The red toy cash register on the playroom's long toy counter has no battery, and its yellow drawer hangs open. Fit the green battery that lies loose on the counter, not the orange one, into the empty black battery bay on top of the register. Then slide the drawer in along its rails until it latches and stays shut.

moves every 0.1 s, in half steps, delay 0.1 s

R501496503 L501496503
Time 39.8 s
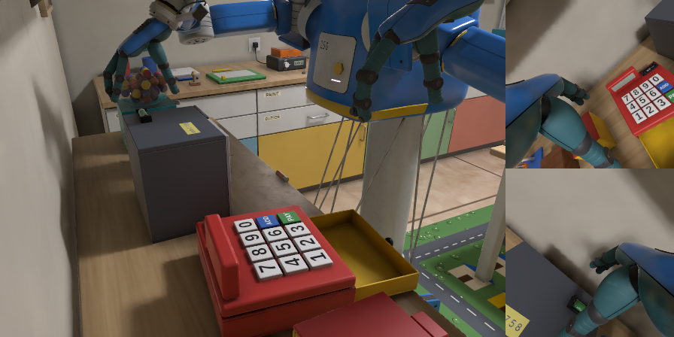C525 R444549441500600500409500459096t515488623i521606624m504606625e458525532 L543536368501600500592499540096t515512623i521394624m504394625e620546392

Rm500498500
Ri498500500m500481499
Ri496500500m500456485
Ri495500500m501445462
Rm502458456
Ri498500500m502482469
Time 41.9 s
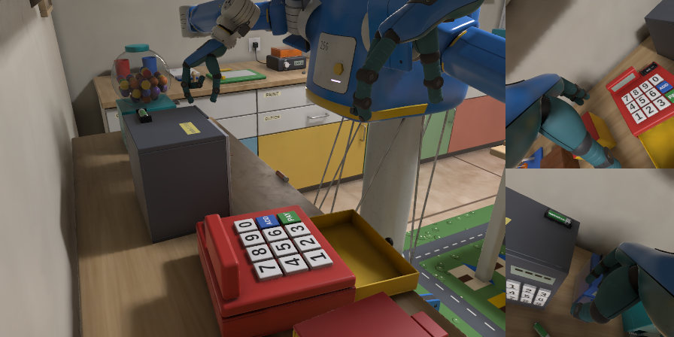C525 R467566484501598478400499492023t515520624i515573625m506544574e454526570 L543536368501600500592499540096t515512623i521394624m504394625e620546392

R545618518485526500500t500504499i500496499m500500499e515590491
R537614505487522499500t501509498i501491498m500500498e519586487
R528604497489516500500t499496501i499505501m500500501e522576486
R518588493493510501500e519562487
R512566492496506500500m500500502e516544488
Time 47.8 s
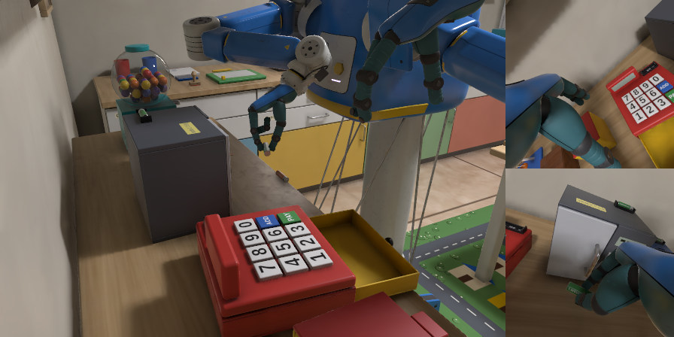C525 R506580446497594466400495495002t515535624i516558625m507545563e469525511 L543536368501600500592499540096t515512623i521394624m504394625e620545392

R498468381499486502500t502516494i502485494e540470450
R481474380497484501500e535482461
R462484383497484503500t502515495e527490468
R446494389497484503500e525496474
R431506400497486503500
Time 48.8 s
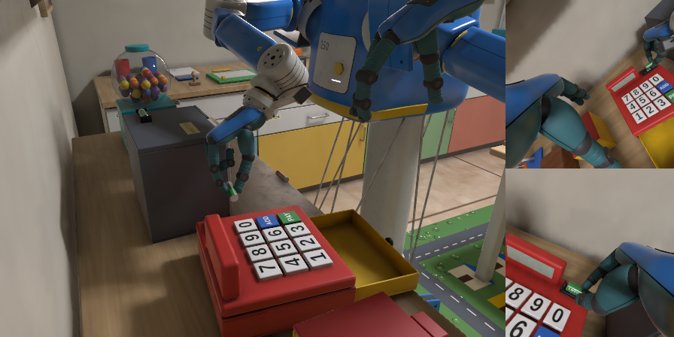C525 R484581395501594465404491472001t516535624i516558625m507545563e482521497 L543536368501600500592499540096t515512623i521394624m504394625e620545392

R472530494
R488526501t502513496i502488496
R498516504t501508498i501492498
Rt501507498i501494498
hold
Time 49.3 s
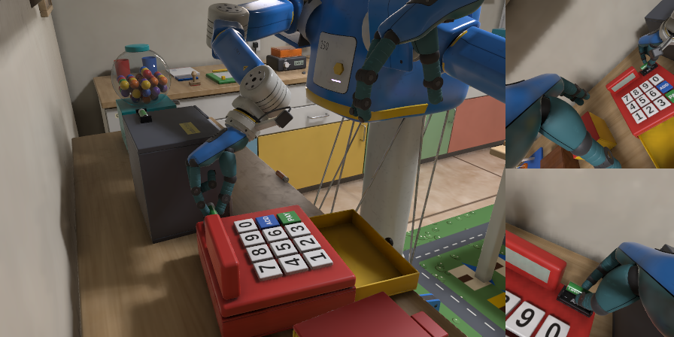C525 R480587393500594465405489471002t516535624i516558626m507545563e483525497 L543536368501600500592499540096t515512623i521394624m504394625e620545392

hold
Rm500500501
R497504501
R496512500
R497516501
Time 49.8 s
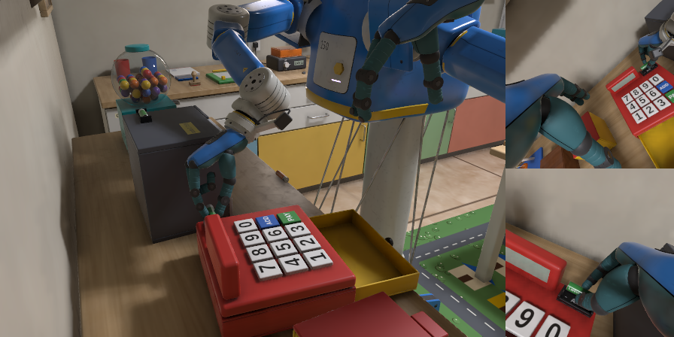C525 R479589393500594465405489471002t516535624i516559625m507545564e483526497 L543536368501600500592499540096t515512623i521394624m504394625e620546392

R499516502
R501514503
R501510503
hold
Ri501492498
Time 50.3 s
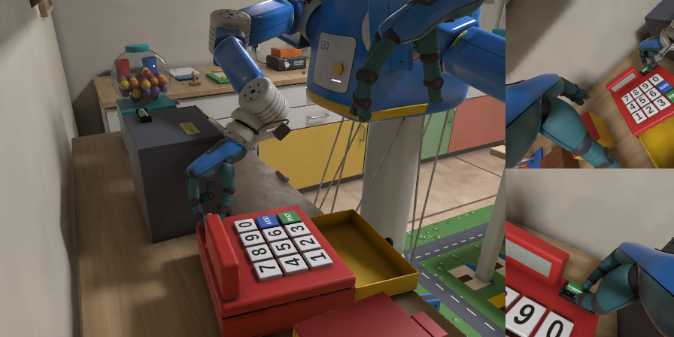C525 R479592392500593464405489471002t516535624i516559625m507545564e484528496 L543536368501600500592499540096t515512623i521394624m504394625e620545392

Rt501509498i502490497
Rt501510497i502488496m500500499
Rt501512496i502487495
R501502503t501506498i501493498
Rt500499500i500501500m500500501
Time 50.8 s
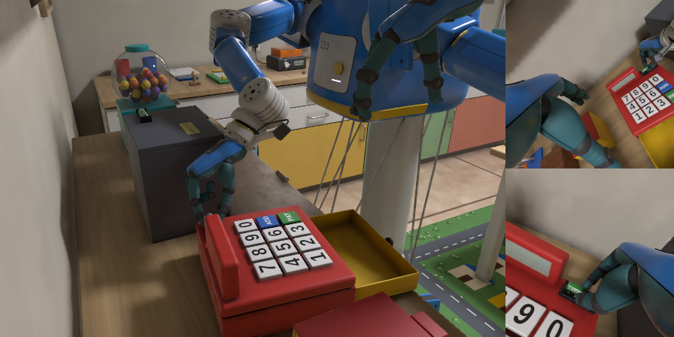C525 R479592392500593464405489471001t516535624i516558625m507545563e484528496 L543536368501600500592499540096t515512623i521394624m504394625e620546392

Rt500498500i500503500m500500501
Rt500495500i500504500
hold
Ri499502500
hold
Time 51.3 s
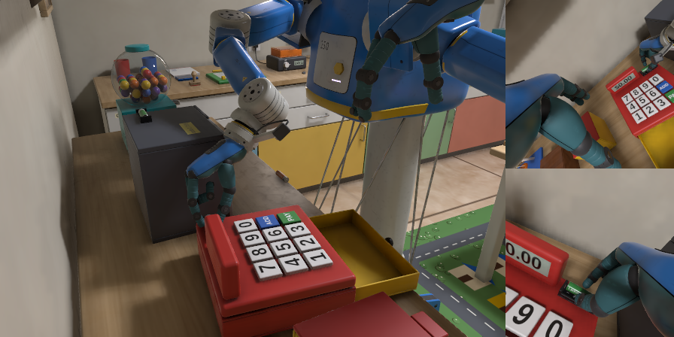C525 R479592393500593464405489471005t517534623i516563626m507545564e484529496 L543536368501600500592499540096t515512623i521394624m504394625e620546392

Rt499495501
R504490502
R505470502t499494501
R508450506t499498501i500501500m500500502e496468500
R518440510t499501500m500499506e495460502
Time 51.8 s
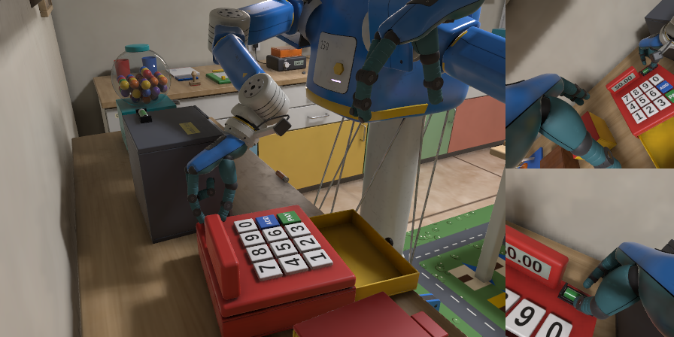C525 R479587393500594465405489471011t516529624i515563626m507545564e483525497 L543536368501600500592499540096t515512623i521394624m504394625e620546392

R518450508m500500505
R511472505i500499500m500500503
R503490503i500499500m499499504
hold
Rm500499504
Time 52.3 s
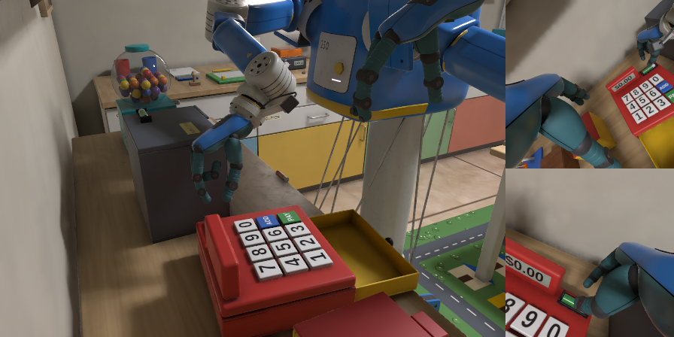C525 R482581393500594465405489471008t515530624i515564626m506543571e482521497 L543536368501600500592499540096t515512623i521394624m504394625e620545392

R502494505t500494500i500506500m500500502 L502500505t500496501i500505501m500505500
R504480511501500498500t500482500i500518500m500500502 L509516510498500505500e521520518
R505462519503500499500t500471500i499528500 L518536514496502509500i500507501m500505500e539536535
R508446536507498499500t500466499i500534498 L523550517494502513500t500494500i500505500m500505500e540558548
R514440552510498498500t500474499i500525498 L525556518494502515500t500494500i500505500m500505500
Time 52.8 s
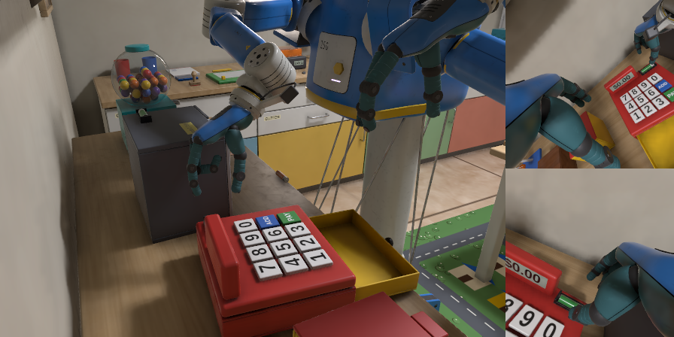C525 R482575397501594467405491471049t515503625i515592626m506543574e479517500 L545543370495600498592505539091t515507624i521403626m504400625e626552398

R516436562511498496500i501514498 L525558518494502515500t500495500i500504500m500505500
R515440566512498497500t500494499 L525558518493504516500t500495500i500505500m500505500
R515438566512500499500e480452531 L524556519493504516500t500494500i500505500m500505500
R516436564510500498500 L524556519493504516500t500494500i500504500m500505500
R518436565510498498500 L523556521492504518500t500494500i500505500m500505500
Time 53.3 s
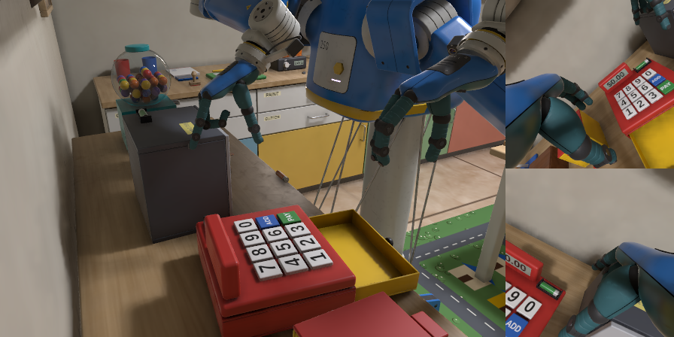C525 R486560413503597475405495469072t515487623i516605624m506543574e472506509 L551558374480598492591521536074t515497624i521410625m504408625e632573417

R516438564511498496500 L522556525492502518500t500494500i500505500m500505500
R513444560510500498500 L520554529492502518500t500495500i500504500m500505500
R512450553510500498500 L519554530495504517500t500495500i500505500m500505500
R512462542 L519552532495504517500t500495500i500505500m500505500
R509470530505500498500 L520552535495504517500t500495500i500505500m500505500
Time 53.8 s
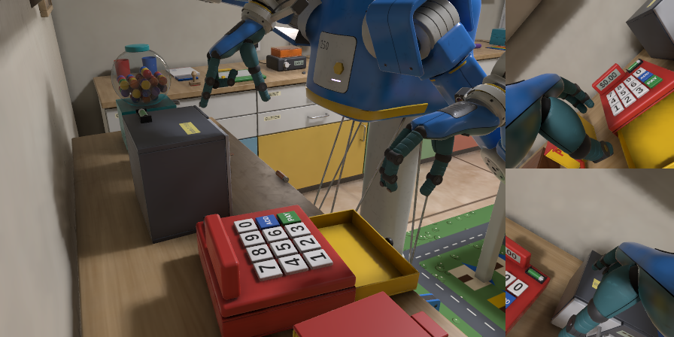C525 R490547427505598482405499468072t515487623i516605624m506543574e468498517 L555573380464592487587538531058t515490624i521417625m504416625e632588444

R505484518 L517550540495504517500t500496500i500505500m500505500
R501492507 L515550541495504517500t500496500i500505500m500505500e508504606
L514548543494502515500t500496500i500505500m500505500e528480600
Re503492499 L515546546494502513500t500496500i500505500m500505500e534468596
L514544548496502514500t500496500i500505500m500505500e518472589
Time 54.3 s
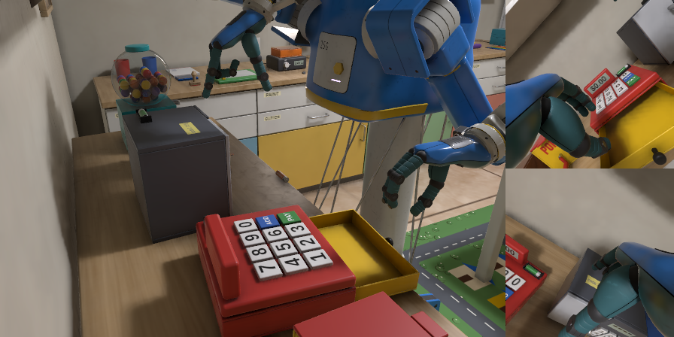C525 R490545429506598483405500468072t515487623i516605624m506543574e468496517 L558586390451586483581552527045t515484624i521425626m504423625e634587471

L513544550496502514500t500496500i500505500m500505500e495484585
L511544549497504512500t500496500i500505500m500505500e485488579
L510544548497504512500t500496500i500505500m500505500e496476568
L510546548498502510500t500496500i500506500m500505500e511464559
L510548546497502507500t500496500i500506500m500505500e518462549
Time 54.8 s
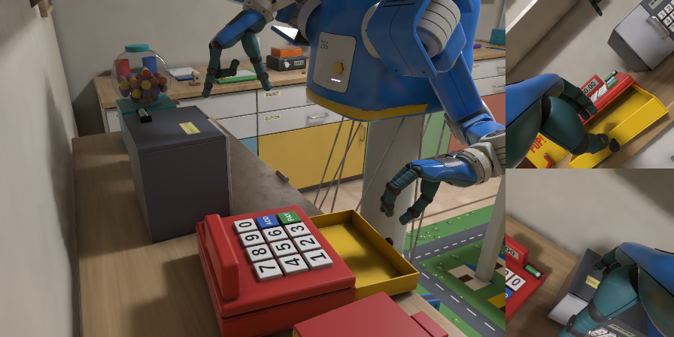C525 R490545429506598483405500468072t515487623i516605624m506543574e469496517 L561598402442579482576561524031t515478624i521433626m504431625e634581491

L507548538498502505500t500496500i500506500m500505500e513470534
L501546529498502505500t500496500i500506500m500505500e509480519
L489534515t500496500i500506500m500505500e514488498
L475520502t500496500i500506500m500505500e523492477
L458508490t499495500m500505500e525500458
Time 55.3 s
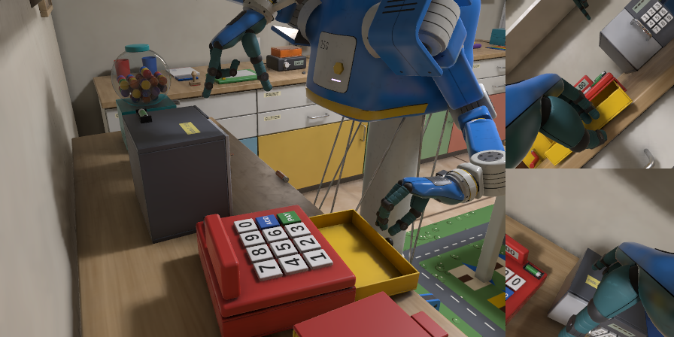C525 R490545429506598483405500468072t515487623i516605624m506543574e469496517 L559608408439577481573564522017t516473624i521442626m504439625e637576494

L442500483t499495500m500505500e514514449
L430496480t500495500e507522440
L424496480t500495500e517516422
L426496480t500495500e519510412
L432496481t500498499i500501499m500501500e506514422
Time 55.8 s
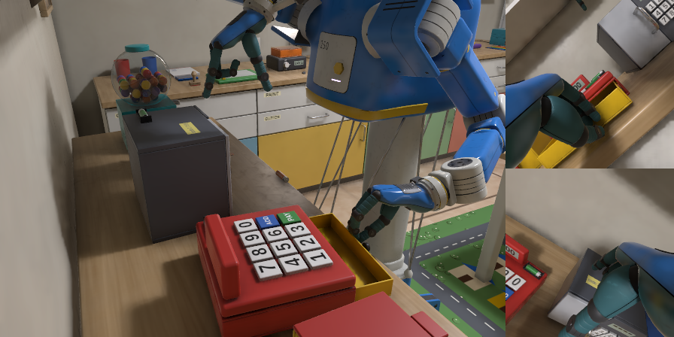C525 R490545429506598483405500468072t515487623i516605624m506543574e469496517 L542608403439577481574564522006t515465624i521444626m504444625e642580477

L440496482t500495498i500504498m500502499e490522439
L451496487t500498500i500499500m499500500e483522455
L464498493i500498501e484518471
L476496496m500498501e487514481
L488496497m500498501e493508490
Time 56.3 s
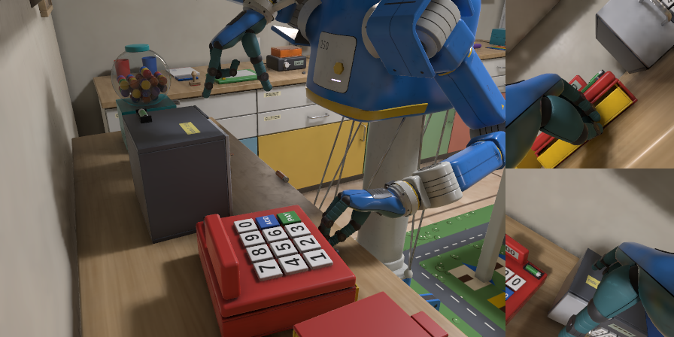C525 R490545429506598483405500468072t515487623i516605624m506543574e469496517 L530608399439577481574564522003t515462624i521444626m504445625e639584466

L496496500e497502497
Le499500497
Lm500496502
hold
Lm500495502
L503496503t500506500i500495500m500488502
L516488507t500518500i500484500m500479502
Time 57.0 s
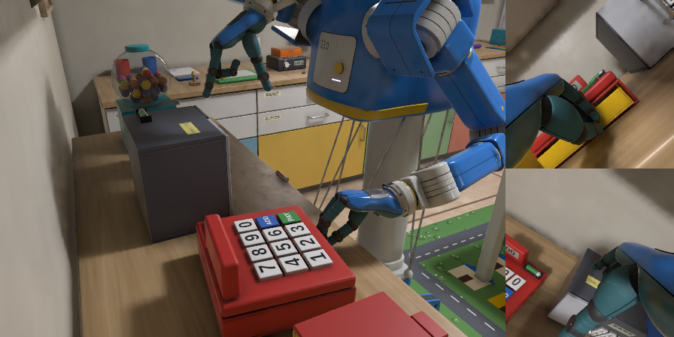C525 R490545429506598483405500468072t515487623i516605624m506543574e469496517 L530608399439577481573564522002t515462624i521444626m504446624e639584465

L534472513t500529500i500473500m500464500
L549448517t500536500i500469501m501452495
L555428520t500533499i500465499m500467499
L547420516m500481500
L534426513t500512498m499497502
